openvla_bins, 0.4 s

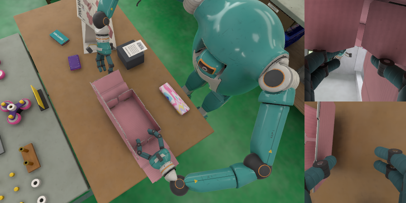R -232 -154 930, -4 85 52, -66 -41 63, 57, tips 0 -38 146, 12 36 147, -12 36 146. L -32 155 800, -56 -67 49, -81 57 -15, 45, tips 0 32 145, 12 -30 147, -12 -31 147. Base. Camera 1678, 5 -41 -91

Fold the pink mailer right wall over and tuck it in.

150 156 108 128 128 128 116 128 128 128 128 128 128 128 128 128 128 128 128 128 128 128 107 128 128 128 128 128 128 128 128 128 128 128 128
